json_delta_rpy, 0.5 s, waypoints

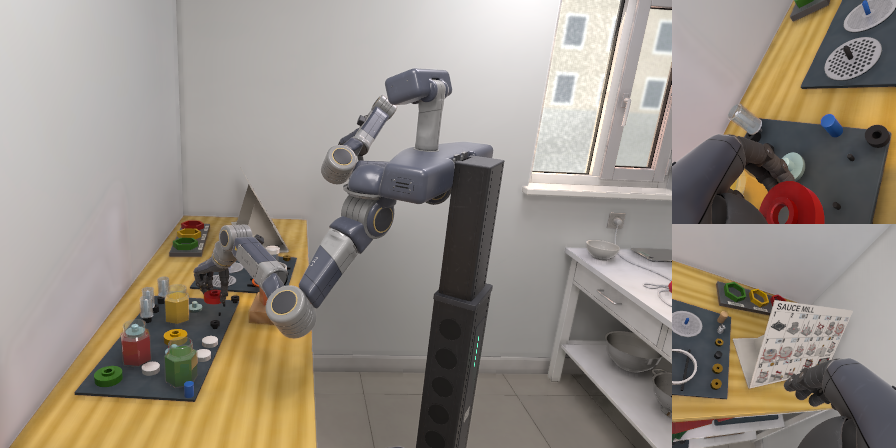R 416 -264 402, 0 0 -100, 100 0 0, 96, tips 15 -12 123, 21 106 124, 4 106 125, -13 107 122, -28 104 102. L 509 295 88, 0 0 -100, -99 17 0, 52, tips 16 -13 125, 24 -79 125, 7 -80 125, -10 -40 59, -21 -40 54. Base. Camera -458 1273 739, 49 -82 -30, -85 -52 6

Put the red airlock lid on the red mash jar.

{"right": {"position": {"x": 0.3, "y": 0.1, "z": 0.0}}, "left": {"position": {"x": 3.1, "y": 77.8, "z": 34.7}, "rotation": {"roll": 0.0, "pitch": -0.1, "yaw": 20.8}, "grip": 0.38, "thumb": {"thumb_x": 1.8, "thumb_y": -29.1, "thumb_z": -6.1}, "index": {"index_x": -1.5, "index_y": 14.4, "index_z": -2.1}, "middle": {"middle_x": -0.5, "middle_y": 16.5, "middle_z": -3.9}, "ring": {"ring_x": -0.5, "ring_y": -1.3, "ring_z": -2.3}, "little": {"little_x": 0.0, "little_y": -1.2, "little_z": -1.6}}, "base": {"forward": 0.0, "left": -0.1, "turn_left": 0.0}}
